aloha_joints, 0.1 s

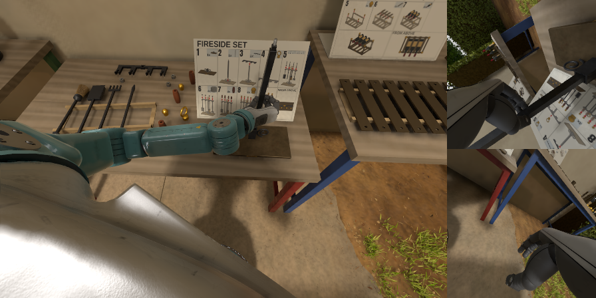R joints -60 33 10 102 17 5 17, 100 -419 559, -1 0 -100, 100 -1 -1, 50, tips 15 14 125, 21 80 125, 4 79 125. L joints 35 35 -52 117 -28 -54 -15, 588 168 838, 85 47 -23, -48 88 2, 9, tips 13 -34 123, 22 -59 125, 6 -59 125. Torso joints 207. Base. Head 33 59. Camera 168 36 1245, 44 28 -85, 54 -84 0
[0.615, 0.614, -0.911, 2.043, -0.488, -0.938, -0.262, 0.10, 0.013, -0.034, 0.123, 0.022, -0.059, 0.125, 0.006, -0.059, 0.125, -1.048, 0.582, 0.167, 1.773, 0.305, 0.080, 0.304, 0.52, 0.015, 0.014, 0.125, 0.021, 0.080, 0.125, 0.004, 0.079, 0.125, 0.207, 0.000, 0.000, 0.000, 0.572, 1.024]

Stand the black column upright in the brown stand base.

[0.609, 0.613, -0.914, 2.027, -0.491, -0.931, -0.257, 0.00, 0.018, -0.070, 0.105, 0.019, -0.035, 0.113, 0.005, -0.046, 0.118, -1.049, 0.581, 0.169, 1.776, 0.305, 0.078, 0.304, 0.52, 0.015, 0.014, 0.125, 0.021, 0.080, 0.126, 0.004, 0.080, 0.125, 0.207, 0.000, 0.000, 0.000, 0.572, 1.024]
